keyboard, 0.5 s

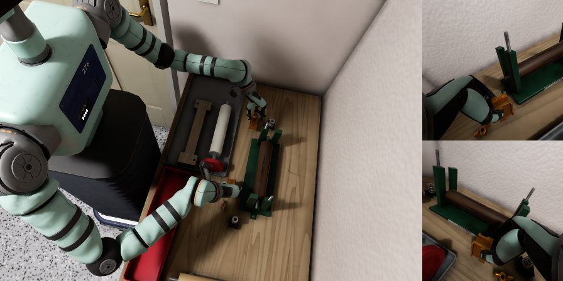R 87 945 286, 9 91 41, 97 0 -22, 14, tips 13 21 104, 13 57 105, 6 38 53. L 188 942 558, -10 91 -41, -97 0 23, 14, tips 11 -22 104, 12 -59 105, 5 -38 53. Base. Camera 1795, 2 90 44, 100 -2 0

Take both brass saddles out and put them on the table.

R> f12 x14 L> f14 x14
